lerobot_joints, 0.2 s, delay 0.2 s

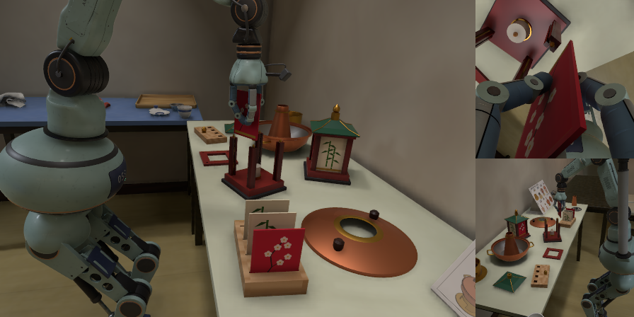R joints 17 11 107 5 52 121, 423 -120 225, 4 2 -100, -77 -63 -4, 1, tips 0 -11 146, 6 4 146, -6 4 146. Torso joints 247. Base. Camera 336 -851 411, 9 92 -37, 100 -7 5
{"j1.pos": 16.8, "j2.pos": 10.9, "j3.pos": 106.5, "j4.pos": 5.3, "j5.pos": 52.1, "j6.pos": 121.0, "grip.pos": 1, "thumb_x.pos": 0.0, "thumb_y.pos": -10.7, "thumb_z.pos": 146.4, "index_x.pos": 6.3, "index_y.pos": 4.1, "index_z.pos": 145.7, "middle_x.pos": -6.1, "middle_y.pos": 3.9, "middle_z.pos": 146.1, "t1.pos": 246.9, "forward.pos": 0.0, "left.pos": 0.0, "turn_left.pos": 0.0}

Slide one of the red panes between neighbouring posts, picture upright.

{"j1.pos": 12.8, "j2.pos": 9.5, "j3.pos": 109.9, "j4.pos": 4.7, "j5.pos": 49.5, "j6.pos": 134.4, "grip.pos": 0, "thumb_x.pos": 0.0, "thumb_y.pos": -4.7, "thumb_z.pos": 143.2, "index_x.pos": -0.6, "index_y.pos": -0.2, "index_z.pos": 141.6, "middle_x.pos": 1.8, "middle_y.pos": -1.1, "middle_z.pos": 141.4, "t1.pos": 246.9, "forward.pos": -0.2, "left.pos": 0.0, "turn_left.pos": 0.0}
